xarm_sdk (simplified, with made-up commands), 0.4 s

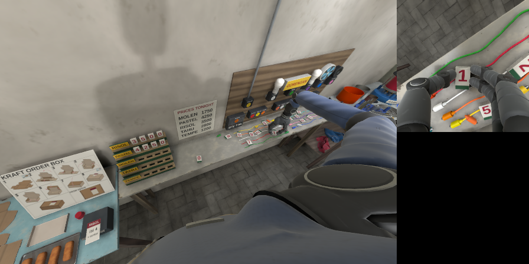R 592 -914 22, 0 0 -100, 58 81 0, 28, tips 0 -26 176, 15 25 178, -15 25 177. Base. Head -21 49. Camera 127 -38 885, 61 -23 -75, -36 -93 -1
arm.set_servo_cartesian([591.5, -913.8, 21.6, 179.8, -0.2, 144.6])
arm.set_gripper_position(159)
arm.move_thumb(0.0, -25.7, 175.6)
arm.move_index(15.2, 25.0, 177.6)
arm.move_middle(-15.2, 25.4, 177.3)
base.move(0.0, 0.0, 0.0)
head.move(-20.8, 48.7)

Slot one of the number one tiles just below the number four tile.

arm.set_servo_cartesian([590.5, -898.7, 40.5, 178.1, -0.2, 143.6])
arm.set_gripper_position(75)
arm.move_thumb(0.0, -11.8, 170.6)
arm.move_index(15.2, 12.9, 173.7)
arm.move_middle(-15.2, 14.3, 174.3)
